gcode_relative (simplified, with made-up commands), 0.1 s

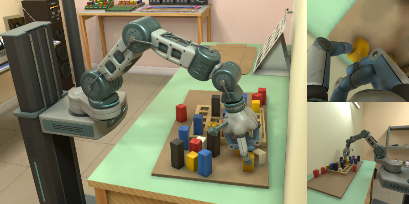R 719 -172 916, 26 3 -96, -10 100 0, 38, tips 0 -29 157, -16 0 128, 0 29 158, 22 0 96. Base. Camera 803 -1115 1536, -34 84 -42, 94 35 -7

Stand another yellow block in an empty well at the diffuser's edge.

G91 G1 X0.0 Y0.0 Z0.0 A0.0 B0.0 C0.0 S27.8
